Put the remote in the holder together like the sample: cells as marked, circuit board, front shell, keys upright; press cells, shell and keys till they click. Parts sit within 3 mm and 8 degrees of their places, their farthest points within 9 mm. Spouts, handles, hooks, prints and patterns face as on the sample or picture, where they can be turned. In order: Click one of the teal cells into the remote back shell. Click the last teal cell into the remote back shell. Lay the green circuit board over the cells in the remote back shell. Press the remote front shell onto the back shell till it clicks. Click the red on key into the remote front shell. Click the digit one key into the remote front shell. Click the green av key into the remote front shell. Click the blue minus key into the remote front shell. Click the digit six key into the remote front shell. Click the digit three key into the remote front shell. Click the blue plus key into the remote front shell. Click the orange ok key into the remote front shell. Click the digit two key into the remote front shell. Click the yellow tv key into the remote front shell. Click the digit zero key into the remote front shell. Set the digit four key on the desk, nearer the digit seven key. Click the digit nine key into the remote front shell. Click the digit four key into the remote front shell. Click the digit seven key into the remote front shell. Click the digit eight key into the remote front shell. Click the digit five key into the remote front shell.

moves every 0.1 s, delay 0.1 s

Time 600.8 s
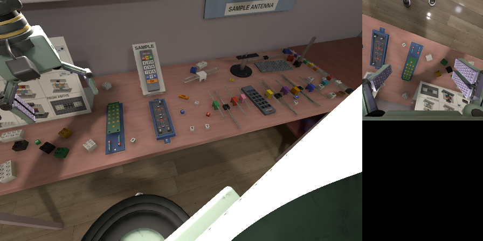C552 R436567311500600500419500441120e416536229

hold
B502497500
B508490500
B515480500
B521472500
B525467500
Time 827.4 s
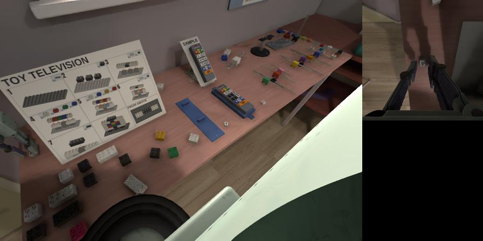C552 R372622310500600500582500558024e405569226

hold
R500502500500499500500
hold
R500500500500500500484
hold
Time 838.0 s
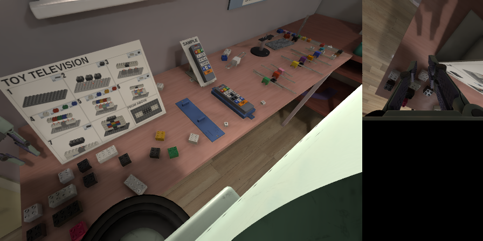C552 R385603299501600500523500597024e413550216

R451505539500459502500
R459508546500460502500
R472509547500464502500
R482510544500469502500
R489508540500474502500
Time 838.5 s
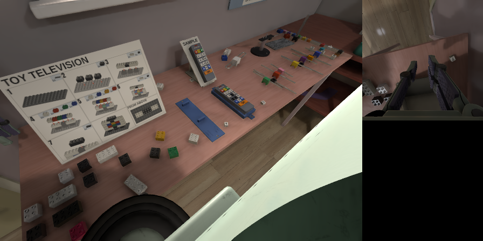C552 R362607320501600500449501586024e407552242

R493508538500476501500
R495510535500479501500
R496511532501481501500
R497513522501487501500
R499513512500493501500
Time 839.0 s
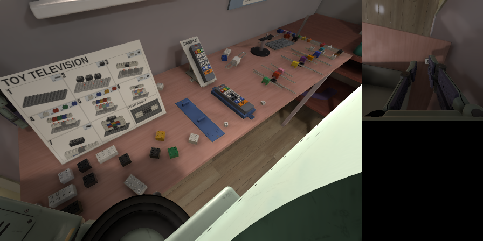C552 R359612336501600500423500563024e407556260

R500508504
hold
hold
hold
hold
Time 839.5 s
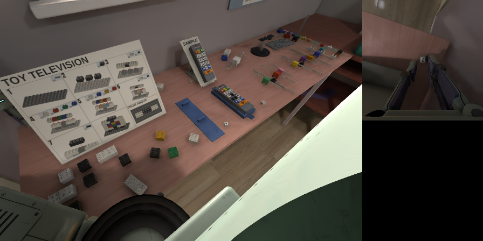C552 R359615338500600500420500561024e407557261

R500505500
R500510500
R499515500
R499517501
R500515501
R500510500
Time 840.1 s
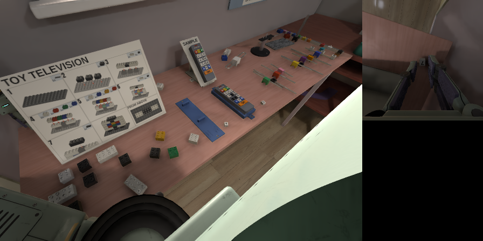C552 R359622338500600500421500561024e406560261

hold
R500501500
R500500501501500500484
hold
hold
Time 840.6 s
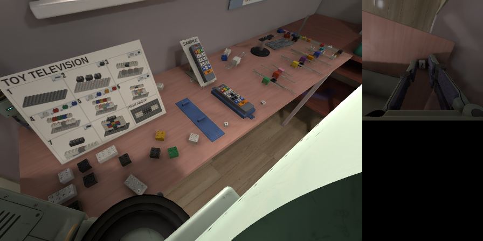C552 R359623338500600500421500561021e406560260

hold
hold
hold
R500500500500500500494
hold
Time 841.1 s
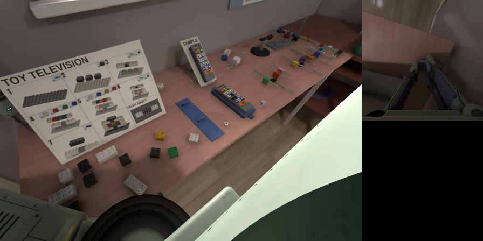C552 R359623338500600500421500561013e406560260

hold
hold
R500494500
R500485499
R501471497500501500500
R502462491499504500500
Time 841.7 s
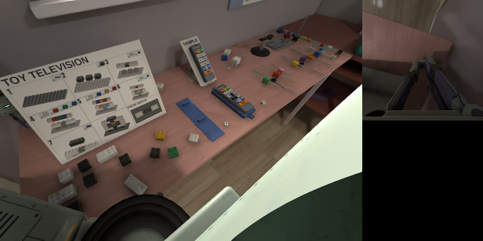C552 R359614337500600500421499562013e407557260

R505464472500515500500
R510473452500527499500
R521481442500537499500
R532486445499542499500
R543492451499545499500e510496438
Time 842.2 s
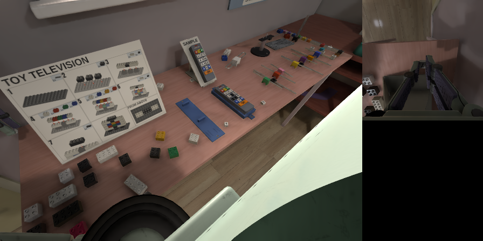C552 R367603315499600501461499592013e409548234

R550496458499547499500
R556498466499546499500
R560499475499545499500
R562501493499544498500
R564503510499542498500
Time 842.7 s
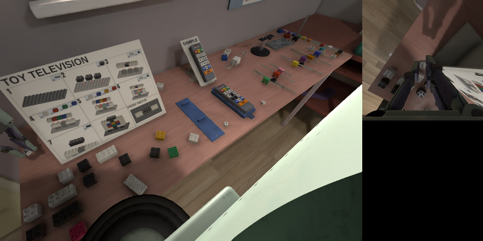C552 R397601300499600500541500591013e415548212

R564503520499541499500
R564503524500541499500
R562503526500541499500
R561504528500540499500
R563504529500541499500
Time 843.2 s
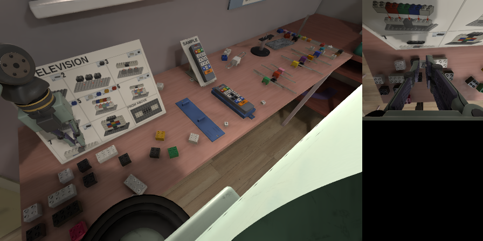C552 R430603313499600500592501539013e410550226

R561503528500540499500
R562503529500540499500e493506559
R560503529500539499500
R562503529500540499500
R561503528501540499500
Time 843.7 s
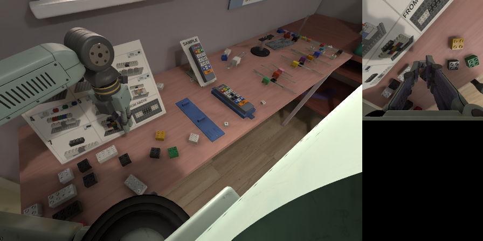C552 R462604328499600499594500467013e408552257

R560503528501539499500
R560504528500539499500
R561503529500539499500
R561503529501539499500
R560503528501539499500
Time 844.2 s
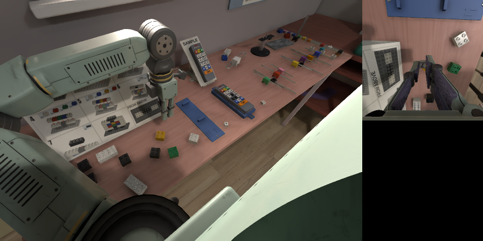C552 R494606343499600499549499413013e421554292

R560503528501539499500
R560503529500539499500
R560503529501540500500
R559503529501539500500
R560503529501539499500
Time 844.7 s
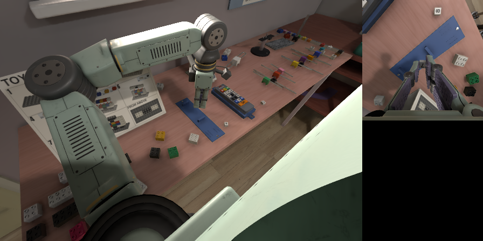C552 R529608360499600499471498404013e446558319

R554503526501535499500
R546503523501530499500
R538502519501525499500
R532502517501522500500
R529502516501520500500
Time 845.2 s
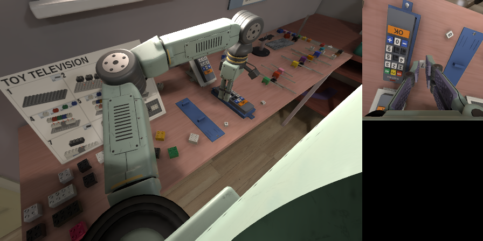C552 R550609369499600499431499428013e470561330

R527504514501518499500
R519508510501512499500
R508511505501505500500
R502508502500502500500
hold
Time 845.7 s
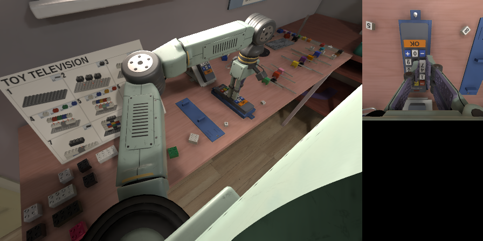C552 R558613373499600500418499442013e479564332

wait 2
R500502500
R500504500500499500500
R500505500
R500505500
R500505499
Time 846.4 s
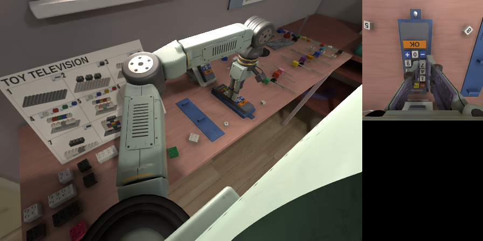C552 R558614373499600500419499442013e479565332

R500506499
R500506500
R500507500
R500509500
R500510500
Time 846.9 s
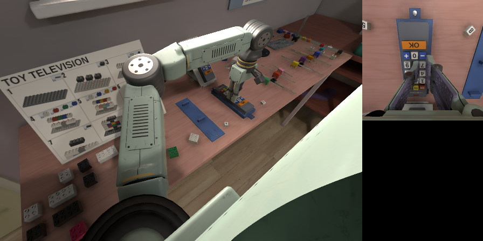C552 R558616373499600500419500442013e479566333

R500511500500500500500
hold
hold
R500505500
R500501500499500500510
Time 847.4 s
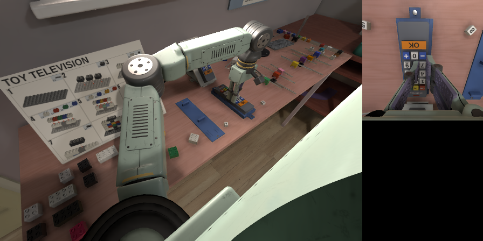C552 R558616373499600500419500442013e478565333

R500500500499500500506
R500499500500500500500
hold
R500499500
R500494500
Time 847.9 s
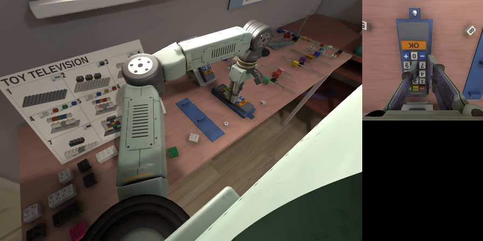C552 R558616373499600500419499442019e479565332

R499488497500502500505
R494487484500510500500
R488491469500519500500
R482495455500527500500e467502493
R479498447500532500500e464507492
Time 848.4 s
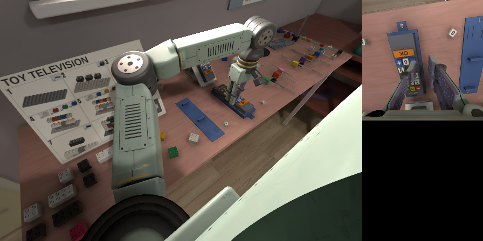C552 R553611359500600501405500469024e470563330

R480501450499531500500e468508492
R484504458499526500500
R490508473499517500500
R495511487499508500500
R499508497
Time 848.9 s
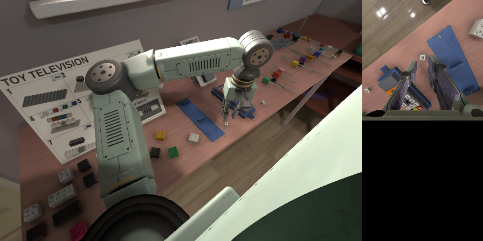C552 R547614344500600501400500501024e459567327

hold
hold
hold
R500505500499501500500
R500510500500502500500
R501515501500503500500
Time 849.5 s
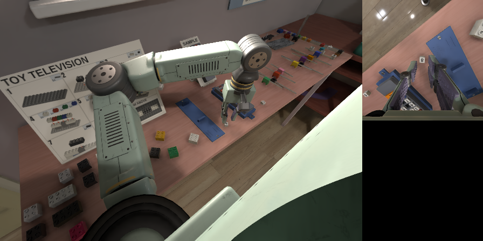C552 R547616343500600500400500502024e459569328

R501517501500504500500
R500515501
R500509500
R500504500
hold
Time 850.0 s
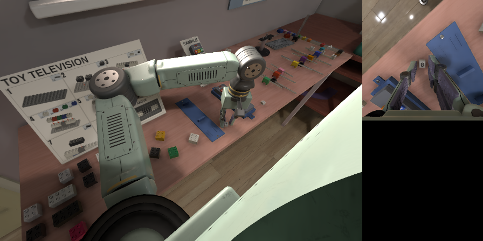C552 R547623344500600500400500506024e459572328

hold
R500500500500500500484
hold
hold
hold
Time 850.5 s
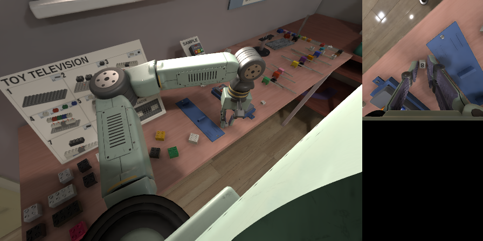C552 R547623344500600500400500506014e458572328

hold
hold
R500500500500500500494
hold
hold
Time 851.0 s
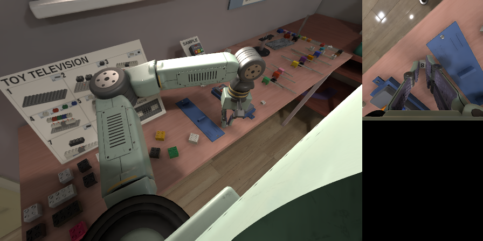C552 R547623344500600500400500506013e458572328

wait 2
R500494500
R500486500
R501473502500499500500
R503466507500496500500
R511473524500485500500
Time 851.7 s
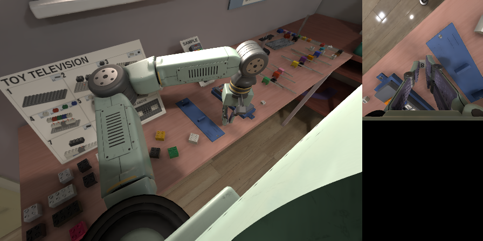C552 R547615344500600500400500505013e460567328

R520486543500474500500
R524496553500468500500
R525499555501466500500
R522502549501470500500
R517505539502476500500
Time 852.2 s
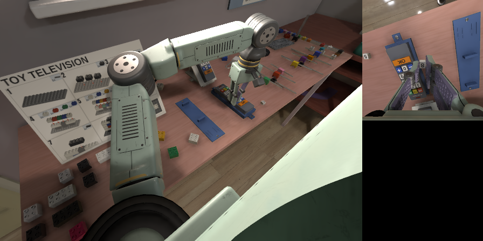C552 R558609367500600499410500457013e478563332

R510509523502486500500
R504511510501494500500
R501508503
hold
R500501500
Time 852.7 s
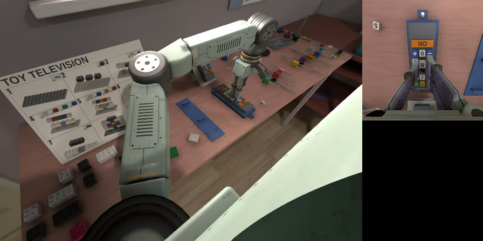C552 R562613376500600500419500442013e483564333

hold
hold
R500502499
R501503499
R501504500
R500504500
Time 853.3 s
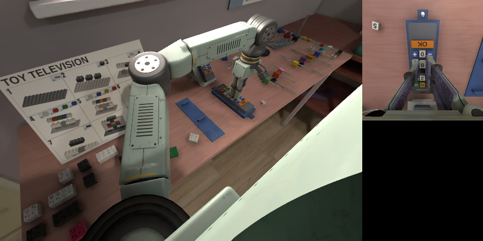C552 R562614376500600500418500442013e483564333

R500503500
R500503500
hold
hold
hold
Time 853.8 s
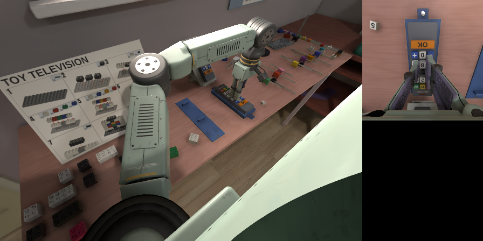C552 R562615376500600500418500442013e483565333

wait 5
R501499500501500500510
R501499500501500500506
R500500500
hold
R500500500
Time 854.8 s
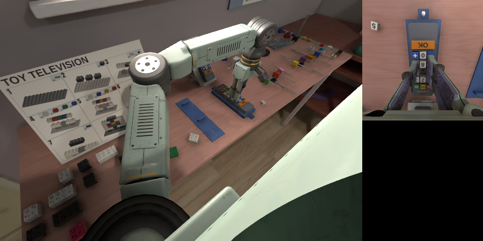C552 R562615376500600501418500442019e483565333

R500498500499500500500
R500497500
R500497500
hold
hold
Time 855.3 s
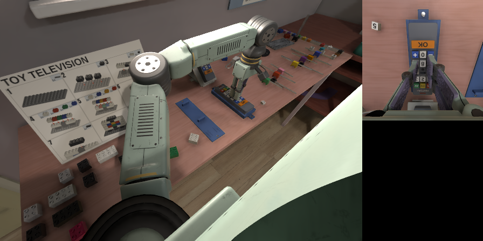C552 R562614376500600500418500442019e483564333

R500500500500500500481
hold
hold
hold
hold
hold
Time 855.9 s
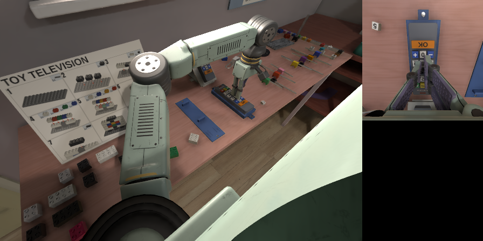C552 R562614376500600500418500442000e483564333

R500501500
R500503500
R500505500
R500506500
R500507500
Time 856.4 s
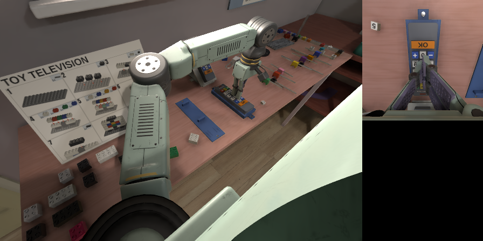C552 R562615376500600500418500442000e483565333

R500507500
R500509500
R500509500
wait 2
R500502500
R500496500
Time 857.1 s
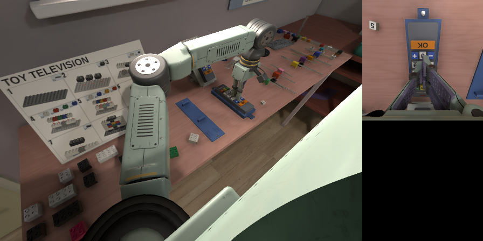C552 R562616376500600500418500442000e483565333

R502490500
R507486500500501500524
R520490499500505500500
R535496499500509500500
R549498498500512500500
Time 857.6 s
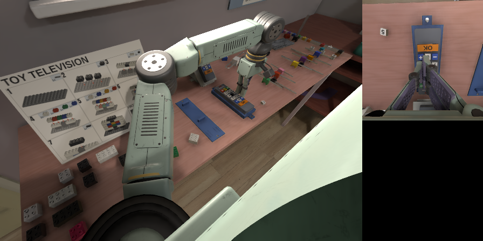C552 R570611376500600500415500448000e491563333

R557499498500513500500
R554501498501513500500
R545504498501511500500
R528508499501507500500
R513511500
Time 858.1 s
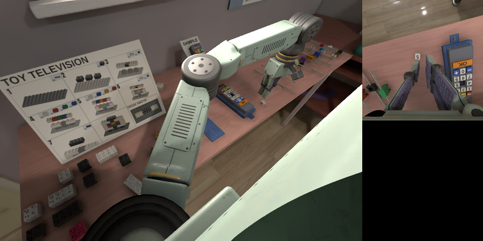C552 R594613375499600500406499466022e517565330

R503508501
hold
hold
R500504500500501499500
R500510501
